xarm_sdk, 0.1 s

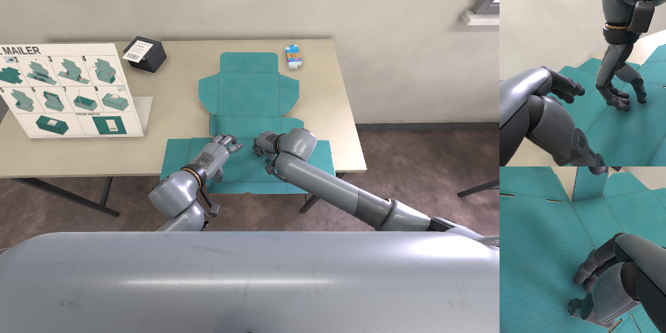R 452 -50 819, -2 -1 -100, 80 60 -3, 20, tips 17 28 124, 25 65 125, 6 65 125, -14 65 121. L 386 65 915, 36 -19 -91, -80 44 -40, 96, tips 17 13 122, 29 -106 124, 6 -107 125, -18 -107 121. Base. Head 0 65. Camera 108 0 1485, 42 0 -91, 0 -100 0
right.set_servo_cartesian([452.5, -50.1, 819.4, -178.5, -0.2, 126.9])
right.set_gripper_position(179)
right.move_thumb(16.7, 28.3, 123.6)
right.move_index(25.2, 65.0, 124.6)
right.move_middle(5.6, 65.1, 124.7)
right.move_ring(-14.2, 64.9, 121.2)
left.set_servo_cartesian([386.2, 64.6, 915.1, -156.1, 0.1, -119.0])
left.set_gripper_position(850)
left.move_thumb(17.2, 13.0, 121.8)
left.move_index(29.0, -105.5, 123.7)
left.move_middle(5.6, -107.1, 124.5)
left.move_ring(-18.0, -107.1, 121.3)
base.move(0.0, 0.0, 0.0)
head.move(0.0, 65.4)

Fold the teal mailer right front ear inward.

right.set_servo_cartesian([449.7, -53.5, 807.2, -176.9, 0.0, 126.7])
right.set_gripper_position(200)
right.move_thumb(16.8, 28.2, 123.5)
right.move_index(25.2, 71.2, 126.3)
right.move_middle(5.6, 64.9, 125.0)
left.set_servo_cartesian([356.8, 58.0, 911.5, -152.8, 0.4, -122.0])
left.move_thumb(16.5, 12.5, 122.4)
left.move_index(28.6, -105.9, 123.7)
left.move_middle(5.6, -107.3, 124.5)
left.move_ring(-18.4, -106.9, 121.5)
base.move(0.1, 0.0, 0.0)
